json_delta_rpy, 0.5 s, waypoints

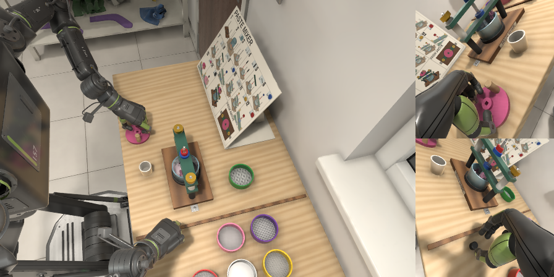R 320 -212 52, 2 2 -100, 77 64 3, 26, tips 15 26 125, 23 67 126, 6 68 125, -10 41 66, -21 39 60. L 291 193 15, 5 -3 -100, -86 50 -6, 20, tips 16 -22 106, 17 -72 107, 6 -44 74, -10 -40 66, -21 -39 60. Base. Camera 366 -435 916, 15 51 -85, 97 -26 2

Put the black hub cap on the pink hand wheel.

{"right": {"position": {"x": 0.0, "y": 0.3, "z": 0.5}, "thumb": {"thumb_x": 0.2, "thumb_y": 0.6, "thumb_z": -0.5}, "index": {"index_x": 0.7, "index_y": 0.4, "index_z": -0.7}, "middle": {"middle_x": 0.0, "middle_y": 0.2, "middle_z": 0.1}, "ring": {"ring_x": -0.1, "ring_y": 0.5, "ring_z": -0.6}, "little": {"little_x": 0.6, "little_y": 0.0, "little_z": -0.6}}, "left": {"position": {"x": 0.5, "y": 0.2, "z": -12.1}, "rotation": {"roll": 0.0, "pitch": -0.1, "yaw": 0.0}, "thumb": {"thumb_x": 0.0, "thumb_y": 0.1, "thumb_z": 0.0}, "index": {"index_x": -0.2, "index_y": -0.1, "index_z": -0.6}, "middle": {"middle_x": 0.1, "middle_y": -0.2, "middle_z": 0.3}, "ring": {"ring_x": 0.0, "ring_y": 0.0, "ring_z": 0.6}, "little": {"little_x": 0.3, "little_y": -0.4, "little_z": -0.9}}, "base": {"forward": 0.4, "left": 0.2, "turn_left": 0.0}}
